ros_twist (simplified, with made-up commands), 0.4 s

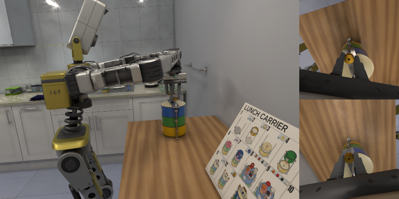R 493 -120 231, 0 -1 -100, -97 24 0, 24. L 517 32 226, 0 0 -100, 79 -62 0, 24. Base. Camera 134 -1104 481, 22 95 -24, 97 -24 -6

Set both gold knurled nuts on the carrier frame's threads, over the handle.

right_twist: {linear: {x: 0.002, y: 0.003, z: -0.008}, angular: {x: 0.00, y: 0.00, z: 0.00}}
right_gripper: {position: 0.015}
left_twist: {linear: {x: 0.000, y: 0.001, z: 0.001}, angular: {x: 0.00, y: 0.00, z: 0.00}}
left_gripper: {position: 0.014}
cmd_vel: {linear: {x: 0.000, y: 0.000}, angular: {z: 0.000}}
